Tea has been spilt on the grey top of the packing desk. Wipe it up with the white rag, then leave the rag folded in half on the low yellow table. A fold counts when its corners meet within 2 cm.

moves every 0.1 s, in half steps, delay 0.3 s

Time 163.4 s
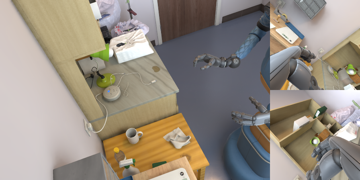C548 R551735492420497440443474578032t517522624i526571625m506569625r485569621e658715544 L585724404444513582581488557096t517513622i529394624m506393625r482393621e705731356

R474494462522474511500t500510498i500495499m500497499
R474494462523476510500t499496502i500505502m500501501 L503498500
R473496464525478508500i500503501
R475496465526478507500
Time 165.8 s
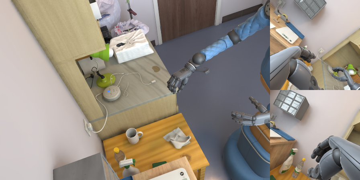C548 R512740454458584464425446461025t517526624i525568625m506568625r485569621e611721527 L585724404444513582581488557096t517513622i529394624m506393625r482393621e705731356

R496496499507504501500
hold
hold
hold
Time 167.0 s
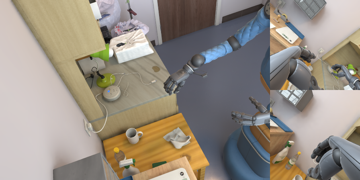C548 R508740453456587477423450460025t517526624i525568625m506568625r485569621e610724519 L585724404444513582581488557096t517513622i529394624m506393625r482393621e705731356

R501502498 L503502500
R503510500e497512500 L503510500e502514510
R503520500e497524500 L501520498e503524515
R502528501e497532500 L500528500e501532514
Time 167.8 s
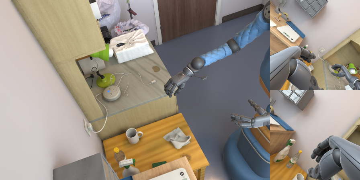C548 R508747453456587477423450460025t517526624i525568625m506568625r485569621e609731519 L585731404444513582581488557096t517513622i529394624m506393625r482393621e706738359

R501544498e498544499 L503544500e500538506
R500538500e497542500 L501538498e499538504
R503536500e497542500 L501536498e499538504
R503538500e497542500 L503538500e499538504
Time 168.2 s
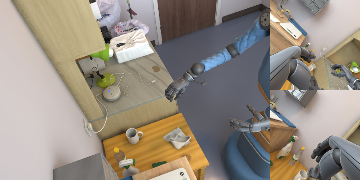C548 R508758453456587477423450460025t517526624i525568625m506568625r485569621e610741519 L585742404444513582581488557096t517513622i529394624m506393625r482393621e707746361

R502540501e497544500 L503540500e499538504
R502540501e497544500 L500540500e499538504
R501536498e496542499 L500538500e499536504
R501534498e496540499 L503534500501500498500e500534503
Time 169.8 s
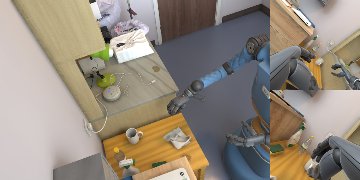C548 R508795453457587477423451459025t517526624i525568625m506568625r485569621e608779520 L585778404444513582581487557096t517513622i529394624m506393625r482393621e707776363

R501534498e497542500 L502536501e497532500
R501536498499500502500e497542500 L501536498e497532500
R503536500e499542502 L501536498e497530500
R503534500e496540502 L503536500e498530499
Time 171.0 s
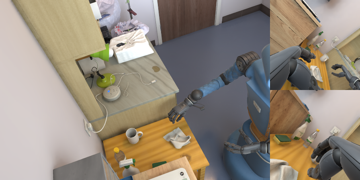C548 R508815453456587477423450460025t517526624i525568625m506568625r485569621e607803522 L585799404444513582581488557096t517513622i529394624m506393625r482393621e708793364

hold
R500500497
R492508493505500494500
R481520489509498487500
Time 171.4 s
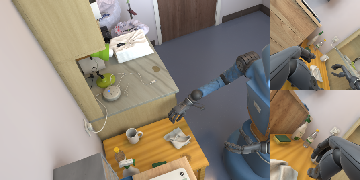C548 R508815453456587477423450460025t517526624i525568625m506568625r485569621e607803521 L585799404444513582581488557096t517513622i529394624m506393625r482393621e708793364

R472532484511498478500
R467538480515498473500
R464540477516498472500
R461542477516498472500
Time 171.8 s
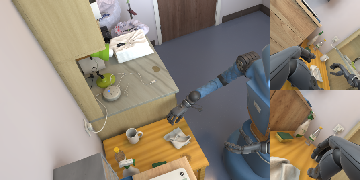C548 R504820451465592481419461456025t517526624i525568625m506568625r485569621e599803519 L585799404444513582581488557096t517513622i529394624m506393625r482393621e708793364

R466542478515498473500
R472538481512498476500
R478536486509498484500
R485534490506498490500
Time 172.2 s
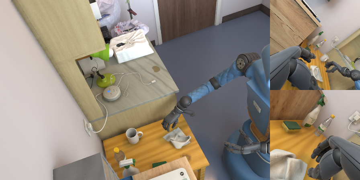C548 R497830447487599493414485452025t517526624i525568625m506568625r485569621e583800510 L585799404444513582581488557096t517513622i529394624m506393625r482393621e708793364

R491534492504500493500
R494536495
R497536497
R500530500
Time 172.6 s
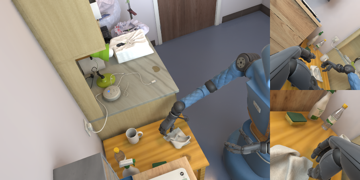C548 R493838444497600498413497450025t517526624i525568625m506568625r485569621e577799503 L585799404444513582581488557096t517513622i529394624m506393625r482393621e708793364

R500516500
hold
hold
hold
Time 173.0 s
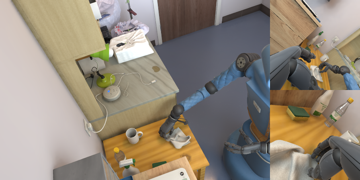C548 R492845444497600498413497450025t517526624i525568625m506568625r485569621e578799502 L585799404444513582581488557096t517513622i529394624m506393625r482393621e708793364

hold
hold
hold
R500496503
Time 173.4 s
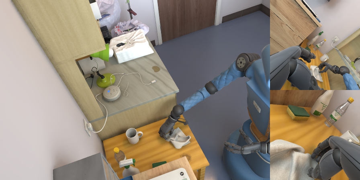C548 R492845444497600498413496451025t517526624i525568625m506568625r485569621e578799502 L585799404444513582581488557096t517513622i529394624m506393625r482393621e708793364

hold
hold
hold
R501498498
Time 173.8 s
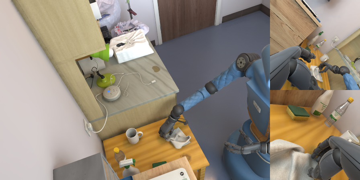C548 R492845444497600498413496451025t517526624i525568625m506568625r485569621e578799502 L585799404444513582581488557096t517513622i529394624m506393625r482393621e708793364

R501500498
R501502498
R501502498
R502502501
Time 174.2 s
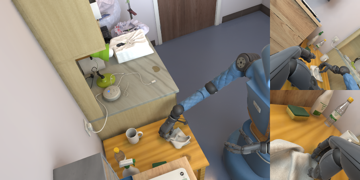C548 R492846444497600498413496451025t517526624i525568625m506568625r485569621e578799502 L585799404444513582581488557096t517513622i529394624m506393625r482393621e708793364

R502502501
R502504501
hold
hold
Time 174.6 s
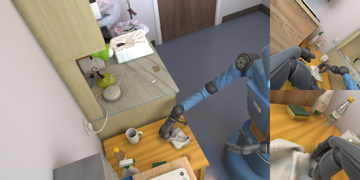C548 R492846444497600498413496451025t517526624i525568625m506568625r485569621e578799502 L585799404444513582581488557096t517513622i529394624m506393625r482393621e708793364

hold
Rt500506500i499494500m500495500r500494500
R503502500
Rt500507500i499494500m500495500r501494500
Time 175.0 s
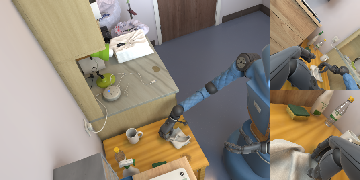C548 R492846444497600498413496451026t517525624i525568625m506568625r485569621e578799501 L585799404444513582581488557096t517513622i529394624m506393625r482393621e708793364

Rt500506500i499494500m500495500r501494500
Rt500506500i499494500m500495500r501494500
Rt501506500i499493500m500495500r501494500
Rt501506500i499493500m500495500r501494500
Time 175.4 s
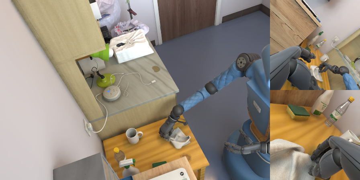C548 R492846444497600498413497451014t516531624i525561625m506562625r486562621e578799501 L585799404444513582581488557096t517513622i529394624m506393625r482393621e708793364

Rt501506500i499493500m500495500r501494500
Rt500507500i499493499m500494500r501494499
Rt500507499m500494499r501494499
R503502503t500504499m500494500
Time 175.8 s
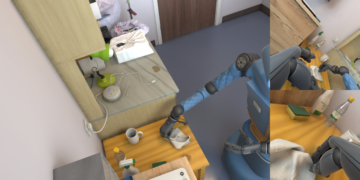C548 R492846444497600498413496451001t517537624i524553626m506556625r487554622e578799501 L585799404444513582581488557096t517513622i529394624m506393625r482393621e708793364

Rt501509497i500495498m500498499
Rt502516495i499490497m500497498
Rt503524491i499486494m500495496
Rt503526490i499484494
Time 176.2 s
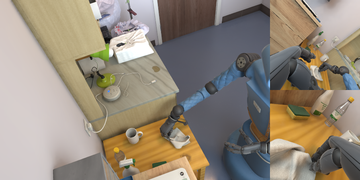C548 R492846444497600498413496451000t516538625i524552625m506551625r487548621e578799501 L585799404444513582581488557096t517513622i529394624m506393625r482393621e708793364

R502502501
hold
hold
hold
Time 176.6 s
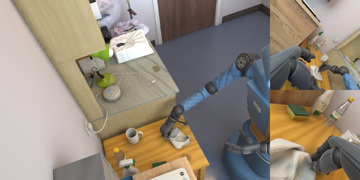C548 R492846444497600498413496451000t516540624i524552626m506552625r487548621e578799501 L585799404444513582581488557096t517513622i529394624m506393625r482393621e708793364

hold
R507482501
R510462501500502503500
R510448501499504504500
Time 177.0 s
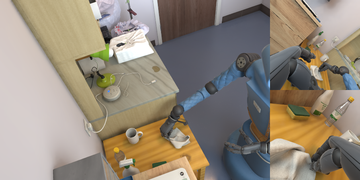C548 R492846444497600498413496451000t516540624i524552625m506552625r487548621e578799501 L585799404444513582581488557096t517513622i529394624m506393625r482393621e708793364

R513448500498504506500
R511448502498504506500
R511448502498504509500
R513440503495504512500
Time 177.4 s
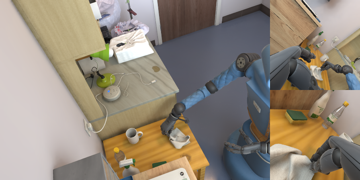C548 R494837444494600497412493453000t516540624i524552625m506552625r487548621e579800504 L585799404444513582581488557096t517513622i529394624m506393625r482393621e708793364

R517432504494506513500
R522418505493508518500
R526406507493508520500
R526402509492508522500
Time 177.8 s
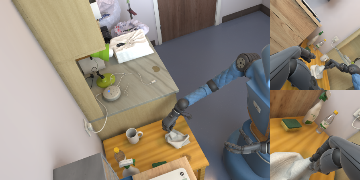C548 R497824445485599494411484456000t516540624i524552625m506552625r487548621e582800507 L585799404444513582581488557096t517513622i529394624m506393625r482393621e708793364

R525400508490508523500
R526400507490508523500
R526402507492508522500
R526402507492508522500
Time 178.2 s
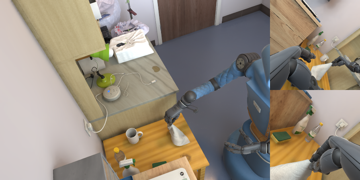C548 R501803446468594489413467464000t516540624i524552625m506552625r487548621e586801511 L585799404444513582581488557096t517513622i529394624m506393625r482393621e708793364

R525402505492508522500
R523406507492508522500
R522414505493508520500
R517436504495506515500
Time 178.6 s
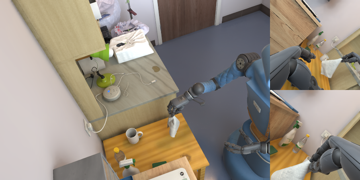C548 R506781448452586485418450472000t516540624i524552625m506552625r487548621e585801510 L585799404444513582581488557096t517513622i529394624m506393625r482393621e708793364

R511460502495504509500
R507480501
R503492500
hold
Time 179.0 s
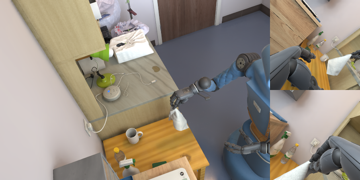C548 R509767449442580484423439478000t516540624i524552625m506552625r487548621e583800507 L585799404444513582581488557096t517513622i529394624m506393625r482393621e708793364

hold
hold
hold
hold
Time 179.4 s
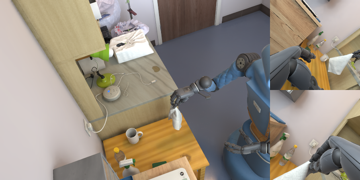C548 R510766449441579484424439479000t516540624i524552625m506552625r487548621e582800507 L585799404444513582581488557096t517513622i529394624m506393625r482393621e708793364

hold
hold
hold
hold
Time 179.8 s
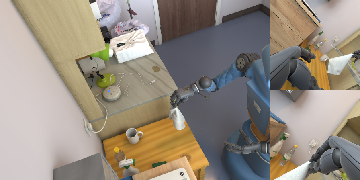C548 R509766449441579484424439479000t516540624i524552625m506552625r487548621e582800507 L585799404444513582581488557096t517513622i529394624m506393625r482393621e708793364

hold
hold
hold
hold
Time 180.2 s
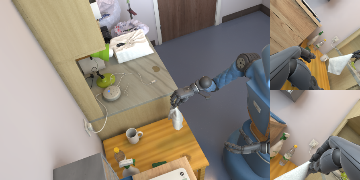C548 R509766449441579484424439479000t516540624i524552625m506552625r487548621e582800507 L585799404444513582581488557096t517513622i529394624m506393625r482393621e708793364

hold
hold
hold
hold
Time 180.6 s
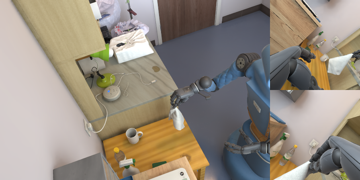C548 R509766449441579484424439479000t516540624i524552625m506552625r487548621e582800507 L585799404444513582581488557096t517513622i529394624m506393625r482393621e708793364

hold
hold
hold
hold
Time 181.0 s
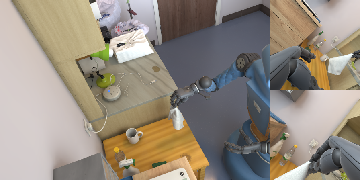C548 R509766449441579484424439479000t516540624i524552625m506552625r487548621e582800507 L585799404444513582581488557096t517513622i529394624m506393625r482393621e708793364

hold
hold
hold
hold
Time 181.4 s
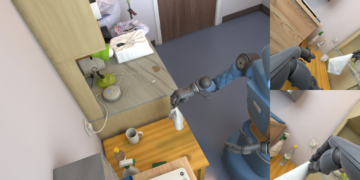C548 R509766449441579484424439479000t516540624i524552625m506552625r487548621e582800507 L585799404444513582581488557096t517513622i529394624m506393625r482393621e708793364

hold
hold
hold
hold
